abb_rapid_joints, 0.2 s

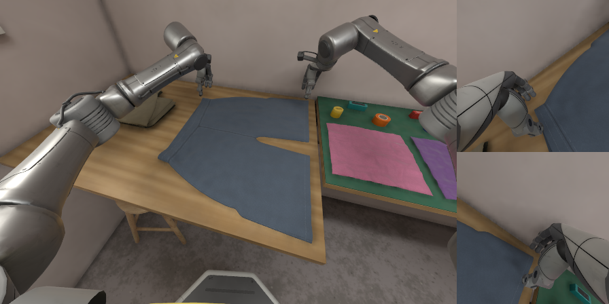R joints 77 51 -56 60 -119 71 -142, 826 -287 862, 0 0 -100, 97 -23 0, 59, tips 12 13 134, 25 88 135, 6 88 135, -11 89 131. L joints 71 36 -49 77 52 -75 36, 828 138 861, 0 0 -100, -97 23 0, 59, tips 12 -13 134, 25 -89 135, 6 -89 135, -11 -89 131. Torso joints 529. Base. Head 3 48. Camera 136 3 1226, 67 3 -74, 5 -100 0
T_ROB_R: MoveAbsJ [77.4,51.0,-56.0,59.5,-119.2,70.7,-142.0], vmax, fine, tool0;
T_ROB_R: g_MoveTo 59.1;
T_ROB_R: Set_thumb [12.4,13.1,134.0];
T_ROB_R: Set_index [24.7,88.2,135.4];
T_ROB_R: Set_middle [6.4,88.4,135.3];
T_ROB_R: Set_ring [-11.2,89.3,131.4];
T_ROB_L: MoveAbsJ [71.3,35.8,-48.6,77.5,52.3,-75.1,36.2], vmax, fine, tool0;
T_ROB_L: g_MoveTo 59.4;
T_ROB_L: Set_thumb [12.4,-13.0,133.8];
T_ROB_L: Set_index [24.7,-88.6,135.2];
T_ROB_L: Set_middle [6.3,-88.5,135.4];
T_ROB_L: Set_ring [-11.2,-89.4,131.3];
Set_torso [528.6];
Set_base [0.0,0.0,0.0];
Set_head [2.8,47.5];

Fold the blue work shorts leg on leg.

T_ROB_R: MoveAbsJ [76.8,50.4,-56.2,58.3,-119.4,69.4,-142.6], vmax, fine, tool0;
T_ROB_R: g_MoveTo 59.2;
T_ROB_R: Set_thumb [12.2,13.0,134.0];
T_ROB_R: Set_middle [6.4,88.6,135.4];
T_ROB_R: Set_ring [-11.2,89.1,131.3];
T_ROB_L: MoveAbsJ [70.2,35.8,-48.8,78.3,51.5,-74.6,36.7], vmax, fine, tool0;
T_ROB_L: Set_thumb [12.7,-12.6,133.8];
T_ROB_L: Set_index [24.7,-88.7,135.2];
T_ROB_L: Set_middle [6.3,-87.8,135.3];
T_ROB_L: Set_ring [-11.2,-89.2,131.3];
